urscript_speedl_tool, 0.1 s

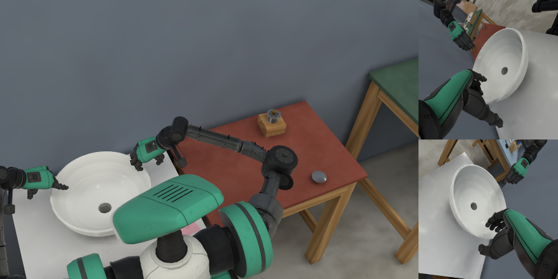R -138 1264 1018, -3 95 31, -95 7 -31, 46, tips 16 16 124, 21 77 125, 4 77 125, -13 78 121, -27 80 110. L -457 1285 908, -3 95 31, -95 7 -31, 71, tips 15 12 123, 15 -104 124, 6 -44 75, -10 -40 68, -21 -39 61. Base. Camera 1470, 4 74 67, 100 -5 0

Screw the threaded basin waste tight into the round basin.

speedl(in_tool([0.000, 0.000, 0.000, 0.00, 0.00, 0.00]), a=5) # right
rq_move(132) # right
set_thumb([0.000, 0.000, 0.000]) # right
set_index([0.000, 0.000, 0.000]) # right
set_middle([0.000, 0.000, 0.000]) # right
set_ring([0.000, 0.000, 0.000]) # right
set_little([0.000, 0.000, 0.000]) # right
speedl(in_tool([0.000, 0.000, 0.000, 0.00, 0.00, 0.00]), a=5) # left
rq_move(67) # left
set_thumb([0.000, 0.000, 0.000]) # left
set_index([0.000, 0.000, 0.000]) # left
set_middle([0.000, 0.000, 0.000]) # left
set_ring([0.000, 0.000, 0.000]) # left
set_little([0.000, 0.000, 0.000]) # left
set_base([0.000, -0.060, 0.00])
